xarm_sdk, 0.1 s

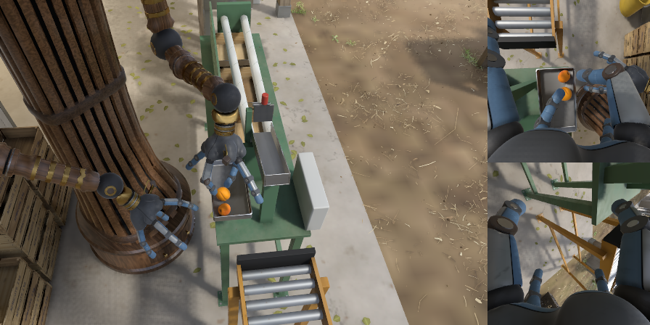R 512 -145 43, 58 28 -77, 80 -34 49, 195, tips 0 -110 179, 109 0 179, 0 109 179, -109 0 179. L 632 -15 283, 22 -35 -91, -7 -94 35, 39, tips 0 34 176, 143 0 160, 0 -25 175, -143 0 160. Camera 1063 -503 1221, -36 50 -78, 79 62 3
right.set_servo_cartesian([511.9, -145.1, 43.5, 147.5, -24.7, 82.2])
right.set_gripper_position(850)
right.move_thumb(0.0, -109.6, 178.9)
right.move_index(109.4, 0.0, 179.0)
right.move_middle(0.0, 109.5, 179.0)
right.move_ring(-109.4, 0.0, 179.0)
left.set_servo_cartesian([631.5, -14.9, 282.8, 159.0, -13.5, 1.0])
left.set_gripper_position(171)
left.move_thumb(0.0, 34.0, 176.2)
left.move_index(143.0, 0.0, 160.0)
left.move_middle(0.0, -24.9, 174.8)
left.move_ring(-143.0, 0.0, 160.0)

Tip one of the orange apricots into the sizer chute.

right.set_servo_cartesian([504.9, -119.6, 9.9, 146.6, -25.0, 82.8])
right.move_middle(0.0, 109.4, 179.0)
left.set_servo_cartesian([649.0, -21.1, 260.8, 158.2, -13.9, 0.8])
left.set_gripper_position(118)
left.move_thumb(0.0, 24.0, 173.7)
left.move_index(138.4, 0.0, 163.6)
left.move_middle(0.0, -16.7, 171.0)
left.move_ring(-138.4, 0.0, 163.6)
